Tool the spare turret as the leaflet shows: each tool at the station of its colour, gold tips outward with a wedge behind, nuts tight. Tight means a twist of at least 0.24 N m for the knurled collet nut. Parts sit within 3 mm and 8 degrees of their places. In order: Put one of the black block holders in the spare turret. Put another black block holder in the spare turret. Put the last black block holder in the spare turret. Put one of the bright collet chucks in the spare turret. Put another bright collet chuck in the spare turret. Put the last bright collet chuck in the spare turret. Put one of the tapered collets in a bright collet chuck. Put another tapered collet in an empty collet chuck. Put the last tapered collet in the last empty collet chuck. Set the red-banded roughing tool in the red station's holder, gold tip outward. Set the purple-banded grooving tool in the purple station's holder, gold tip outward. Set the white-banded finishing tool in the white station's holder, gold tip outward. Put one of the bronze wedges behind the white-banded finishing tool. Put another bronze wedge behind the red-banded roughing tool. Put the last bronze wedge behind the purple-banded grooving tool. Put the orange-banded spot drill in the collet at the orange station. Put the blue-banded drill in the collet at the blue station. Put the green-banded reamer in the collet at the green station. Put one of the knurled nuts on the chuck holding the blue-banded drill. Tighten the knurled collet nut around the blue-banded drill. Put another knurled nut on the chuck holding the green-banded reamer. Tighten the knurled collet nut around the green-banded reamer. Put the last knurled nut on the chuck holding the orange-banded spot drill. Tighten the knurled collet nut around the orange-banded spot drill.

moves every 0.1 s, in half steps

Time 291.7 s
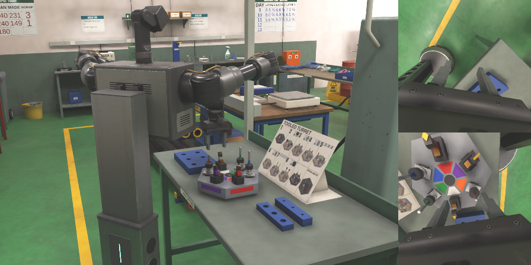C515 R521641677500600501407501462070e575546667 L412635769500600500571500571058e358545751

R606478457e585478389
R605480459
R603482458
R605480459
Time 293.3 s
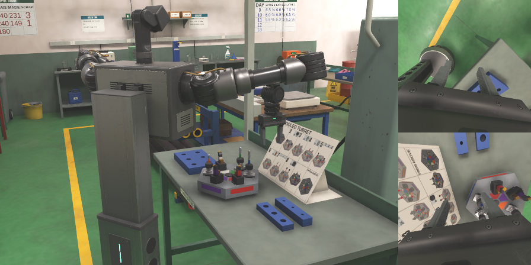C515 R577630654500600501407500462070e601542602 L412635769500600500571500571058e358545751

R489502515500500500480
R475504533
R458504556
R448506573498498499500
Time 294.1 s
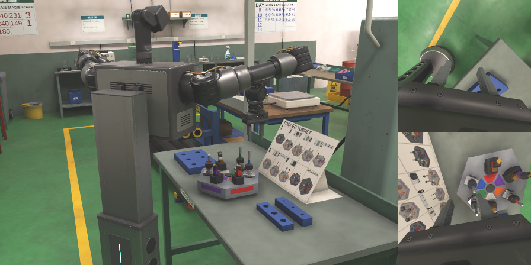C515 R562632674501600500408500461050e595539633 L412635769500600500571500571058e358545751

R438510582
R441514581
R453524567500498500500
R466534548
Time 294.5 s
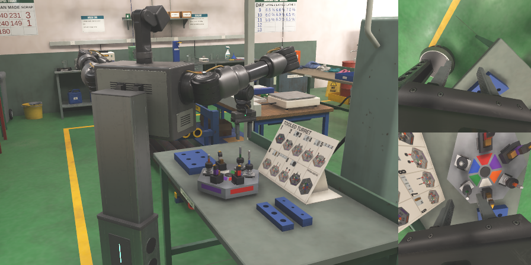C515 R551634690500600500408500460050e587541651 L412635769500600500571500571058e358545751

R483534525
R494528508
R500516500
R501506498
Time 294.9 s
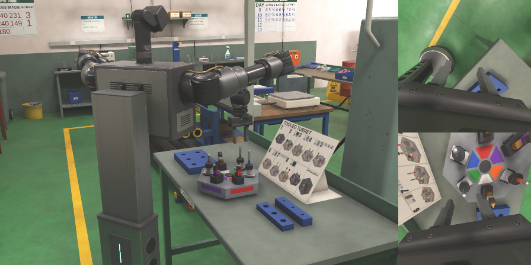C515 R547641695500600500409500460050e584545655 L412635769500600500571500571058e358545751

hold
hold
hold
R500518500
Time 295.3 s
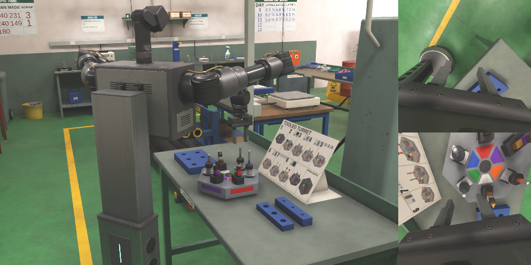C515 R547641695500600500409500460050e584545655 L412635769500600500571500571058e358545751

R502536501e499516506
R503548499
R502550501
R498552499
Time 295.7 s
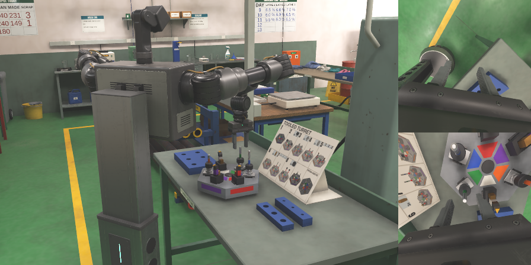C515 R548649695500600500409500460050e584550657 L412635769500600500571500571058e358545751

R498552499
R500552500
R500550500
R500544500
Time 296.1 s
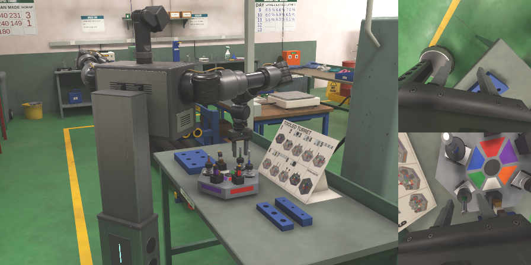C515 R547659695500600500409500459050e583558658 L412635769500600500571500571058e358545751

R500536500
R500520500
R501508498
hold
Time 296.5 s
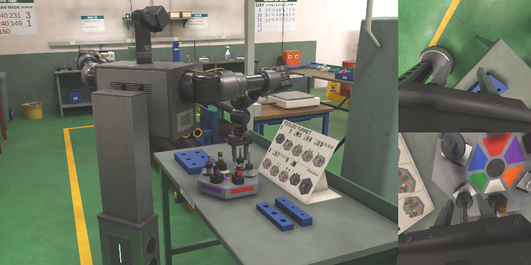C515 R547664695500600500409500459050e583562659 L412635769500600500571500571058e358545751

hold
hold
R500500500500500500460
R500500500500500500460
R500500500500500500460
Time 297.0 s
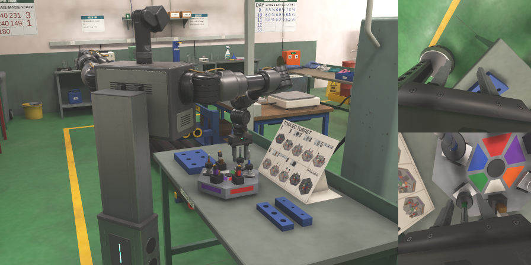C515 R548664695500600500409500459050e583562659 L412635769500600500571500571058e358545751

R500500500500500500460
R500500500500500500466
hold
R500500500500504500500
R500500500500524500500
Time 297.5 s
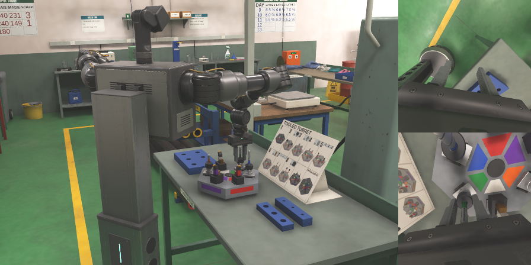C515 R547664695500600500409500460034e583562659 L412635769500600500571500571058e358545751

R500500500500546500500e501504498
R500500500502562501500
R500500500502564501500
R501500498500550500500
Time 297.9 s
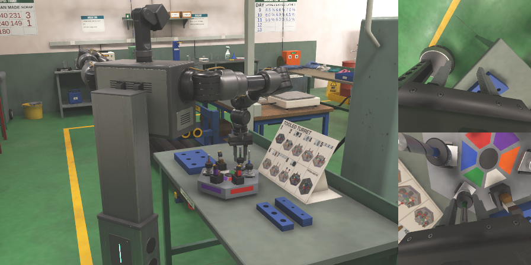C515 R548664696500600501400500492035e584563658 L412635769500600500571500571058e358544751

R498500499500534500500
R500500500500518500500
hold
hold
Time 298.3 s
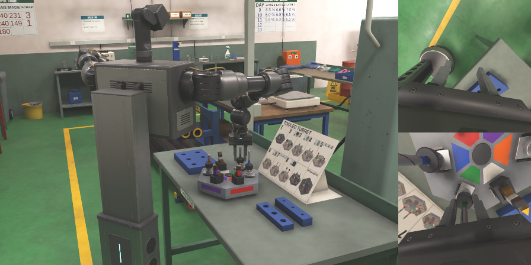C515 R548664695500600500400500507034e584564657 L412635769500600500571500571058e358544751

R500500500500502500536
hold
hold
hold
hold
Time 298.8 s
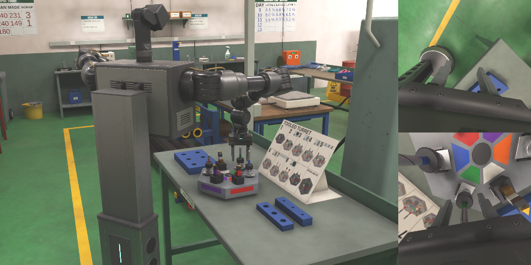C515 R548664695500600500400500507057e584564658 L412635769500600500571500571058e358544751

hold
R498496499
R499478497
R500456500
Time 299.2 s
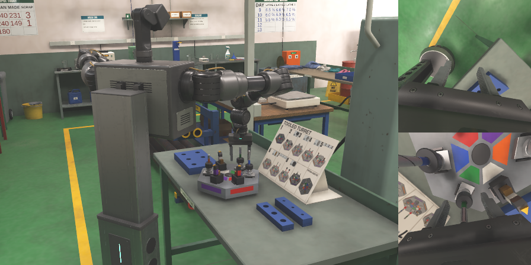C515 R547663695500600500400500507071e584563657 L412635769500600500571500571058e358544751

R500426500
R503408497
R515402491
R533412479e523436458
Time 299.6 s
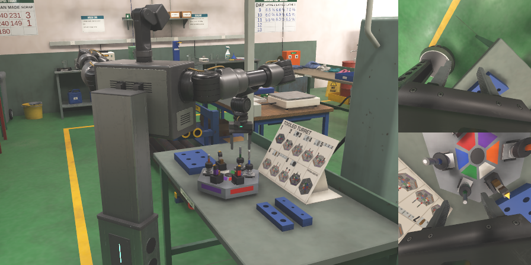C515 R548647695500600501400500507071e586553654 L412635769500600500571500571058e358544751

R556432466e531442439
R580452452e533442425
R592468444e536456413
R597474442
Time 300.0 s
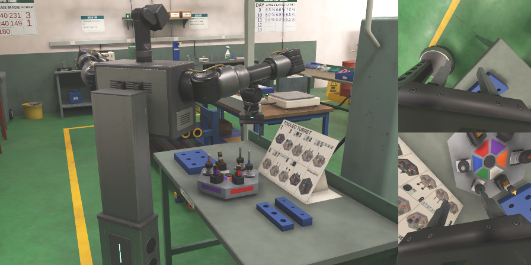C515 R562636687500600501400500507071e593542640 L412635769500600500571500571058e358544751

R592478444
R589478445
R580482452
R568484460
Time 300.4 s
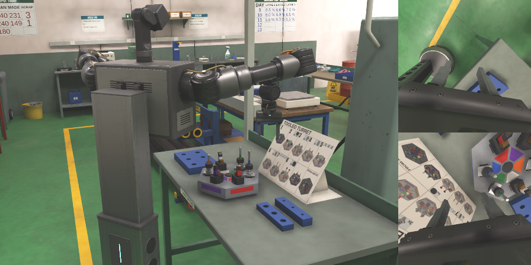C515 R579632676500600501400500507071e598541622 L412635769500600500571500571058e358544751

R547490472e507492459
R532492481
R515496491
R506498496
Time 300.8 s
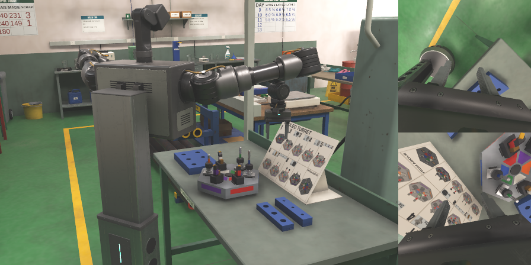C515 R587630672500600501400500507071e600540616 L412635769500600500571500571058e358544751

hold
hold
hold
hold
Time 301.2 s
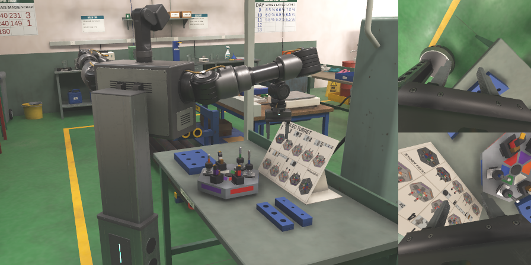C515 R587630672500600500400500507071e600540616 L412635769500600500571500571058e358544751

hold
hold
hold
hold
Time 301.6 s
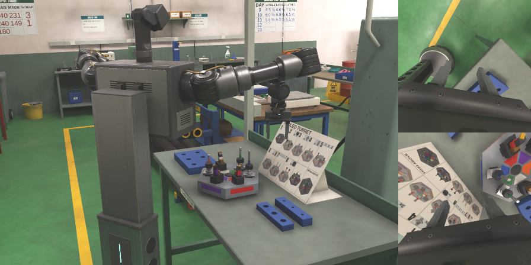C515 R587630672500600500400500507071e600540616 L412635769500600500571500571058e358544751

done
